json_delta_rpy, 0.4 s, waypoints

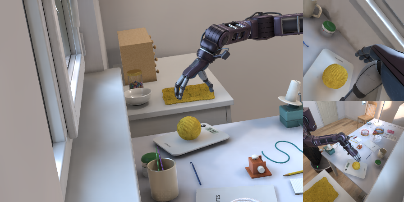R 571 -501 171, 0 0 -100, 83 -56 0, 81, tips 13 -17 99, 18 96 101, 3 97 102, -11 97 98, -24 94 81. Camera 1828 425 705, -70 -63 -33, -63 77 -12

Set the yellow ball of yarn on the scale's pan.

{"done": true}
